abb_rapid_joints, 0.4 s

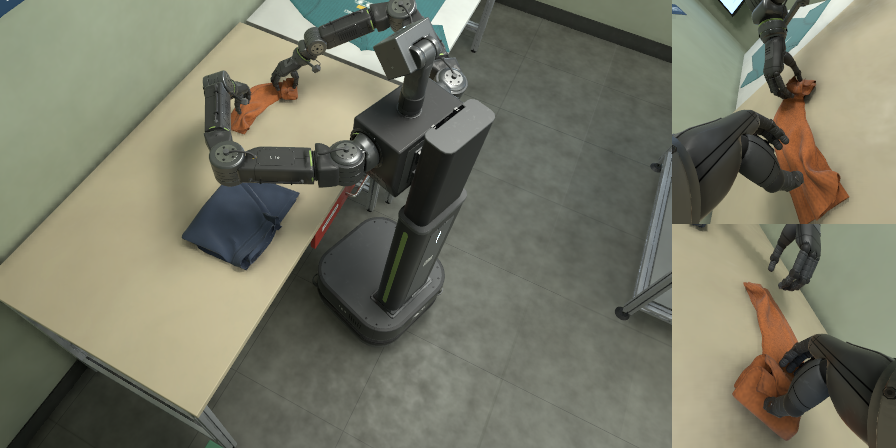R joints 100 25 -115 88 100 -31 2, 574 0 853, 2 4 -100, 53 84 4, 44, tips 13 11 104, 18 68 105, 3 68 105, -10 68 102, -23 70 92. L joints 87 53 -87 90 107 -58 -33, 564 193 897, 0 0 -100, -44 90 0, 39, tips 13 -13 104, 17 -65 105, 4 -65 105, -11 -66 102, -23 -68 92. Torso joints 620. Base. Camera -481 847 2158, 35 -39 -86, -69 -72 5
T_ROB_R: MoveAbsJ [100.4,25.2,-114.8,87.6,99.6,-30.6,1.7], vmax, fine, tool0;
T_ROB_R: g_MoveTo 44.0;
T_ROB_R: Set_thumb [12.5,11.2,104.5];
T_ROB_R: Set_index [17.7,67.6,105.1];
T_ROB_R: Set_middle [3.5,67.9,104.8];
T_ROB_R: Set_ring [-10.4,67.7,102.3];
T_ROB_R: Set_little [-22.8,69.6,91.9];
T_ROB_L: MoveAbsJ [87.0,52.8,-86.7,89.8,107.0,-58.3,-32.6], vmax, fine, tool0;
T_ROB_L: g_MoveTo 39.4;
T_ROB_L: Set_thumb [12.7,-13.3,104.4];
T_ROB_L: Set_index [17.3,-65.3,105.0];
T_ROB_L: Set_middle [3.7,-65.2,104.9];
T_ROB_L: Set_ring [-10.8,-65.6,102.5];
T_ROB_L: Set_little [-23.3,-68.1,91.6];
Set_torso [619.9];
Set_base [0.0,0.0,0.0];

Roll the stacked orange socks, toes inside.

T_ROB_R: MoveAbsJ [98.3,26.4,-113.2,88.2,96.5,-22.4,2.8], vmax, fine, tool0;
T_ROB_R: g_MoveTo 44.3;
T_ROB_R: Set_thumb [12.7,10.9,104.3];
T_ROB_R: Set_index [17.8,67.5,105.1];
T_ROB_R: Set_middle [3.4,67.7,104.7];
T_ROB_R: Set_ring [-10.4,67.8,102.3];
T_ROB_R: Set_little [-22.7,69.8,91.9];
T_ROB_L: g_MoveTo 39.2;
T_ROB_L: Set_thumb [12.8,-13.2,104.4];
T_ROB_L: Set_middle [3.7,-64.8,104.9];
T_ROB_L: Set_ring [-10.8,-65.3,102.4];
T_ROB_L: Set_little [-23.2,-68.3,91.6];
Set_base [-0.1,0.0,0.0];
